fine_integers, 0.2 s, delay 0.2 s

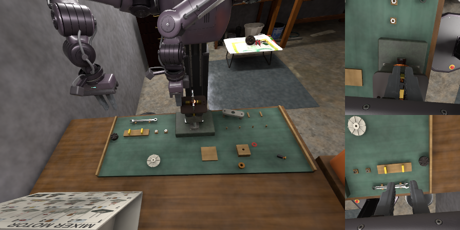R 466 -324 229, 0 0 -100, 2 -100 0, 22. L 399 -82 167, 1 0 -100, -100 -2 -1, 7. Base. Camera 879 -22 623, -66 -13 -74, -6 99 -13
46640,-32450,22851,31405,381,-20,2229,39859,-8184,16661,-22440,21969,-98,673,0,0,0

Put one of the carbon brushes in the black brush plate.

46636,-32497,22839,31414,377,-20,2229,39835,-7570,16692,-22433,21964,-85,401,-17,0,-1
